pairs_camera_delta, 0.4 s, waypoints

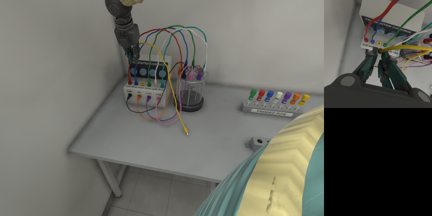R -127 -232 716, 6 48 87, 97 17 -16, 12. Base. Camera 602, -1 -75 -66

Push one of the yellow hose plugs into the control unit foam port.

position x=+13 y=+48 z=+107 rotation rx=+1.4 ry=+0.0 rz=-2.3 grip=-12 | base forward=+0 left=+0 turn_left=+0.0
